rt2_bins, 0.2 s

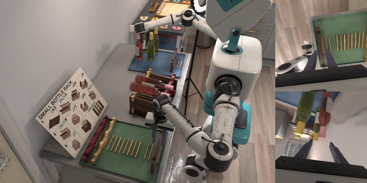R 702 -423 267, 34 -82 -47, 92 38 0, 72. L 292 379 129, 0 0 -100, 100 8 0, 33. Base. Camera 132 1050 1060, 28 -69 -67, -93 -36 -1

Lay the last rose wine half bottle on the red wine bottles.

0 128 128 107 128 128 124 111 128 128 128 128 128 128 190 128 128 128
